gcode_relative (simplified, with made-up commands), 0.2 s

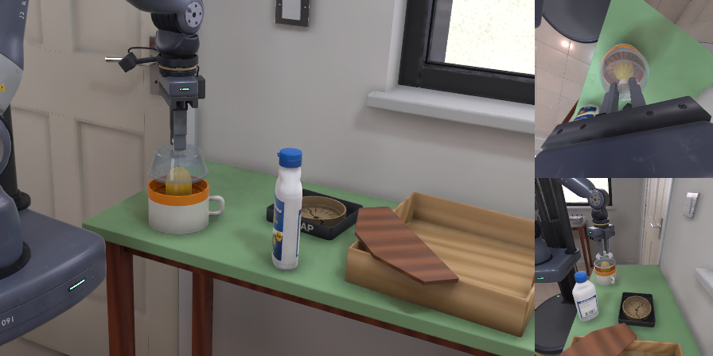R 104 405 875, 0 0 -100, -77 64 0, 21. Base. Camera 867 -544 1277, -48 80 -36, 85 53 4

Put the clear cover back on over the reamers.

G91 G1 X-0.4 Y-0.1 Z-1.5 A0.0 B0.0 C0.0 S0.0
